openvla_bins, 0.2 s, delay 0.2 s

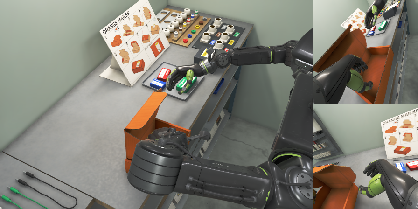R 73 -63 1288, -50 86 -14, -81 -40 42, 41, tips 15 19 124, 21 75 125, 4 75 125, -12 76 122, -27 78 109. L 30 158 1106, -2 65 76, 32 72 -61, 42, tips 15 -18 125, 21 -75 125, 4 -75 125, -12 -76 122, -27 -77 109. Base. Camera 1797, 0 -74 -67

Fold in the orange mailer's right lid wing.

115 120 135 123 144 153 110 128 128 128 128 128 128 128 128 128 128 127 128 128 128 128 124 136 143 120 126 123 107 128 128 128 128 129 128 128 128 128 128 129 128 128 128 128 128 128 128
